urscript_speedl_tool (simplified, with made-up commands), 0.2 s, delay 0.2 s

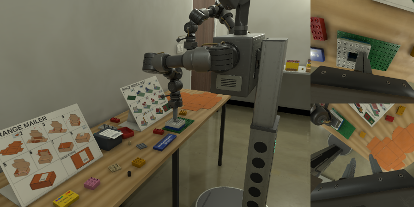R 234 231 1604, 0 100 0, -35 0 94, 39. L 114 569 1399, 0 100 0, 54 0 84, 0. Base. Camera 633, -1 32 95, 100 3 0

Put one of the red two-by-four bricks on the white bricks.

right: speedl(in_tool([0.000, 0.000, 0.000, 0.00, 0.00, 0.00]), a=5)
right: rq_move(164)
left: speedl(in_tool([0.062, -0.215, -0.011, 0.00, 0.01, -0.17]), a=5)
left: rq_move(165)
set_base([0.000, 0.000, 0.00])
